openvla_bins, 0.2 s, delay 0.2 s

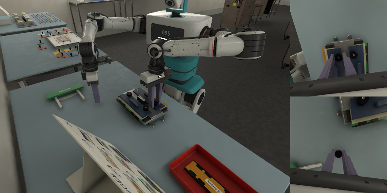R -244 10 861, 0 81 59, 27 57 -78, 25. L 45 30 787, 0 81 59, -80 35 -48, 29. Base. Camera 1404, 0 -81 -59

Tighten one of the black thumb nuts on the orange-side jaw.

128 128 128 128 128 128 31 124 130 125 128 128 128 57 128 128 128
